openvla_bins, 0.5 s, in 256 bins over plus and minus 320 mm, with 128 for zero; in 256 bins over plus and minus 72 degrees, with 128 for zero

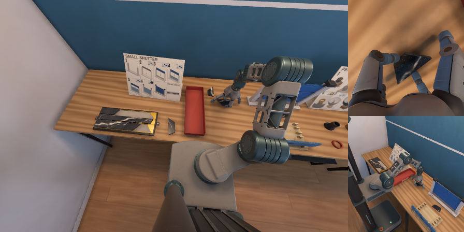R 398 -108 891, 0 46 89, 4 -89 46, 50, tips 0 -34 157, 106 0 151, 0 35 157, -103 0 153. Base. Head 6 63. Camera 1532, 0 -45 -89

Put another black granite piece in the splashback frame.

105 117 100 140 111 105 56 128 128 128 126 128 129 128 128 128 130 128 129 128 128 128 128 128
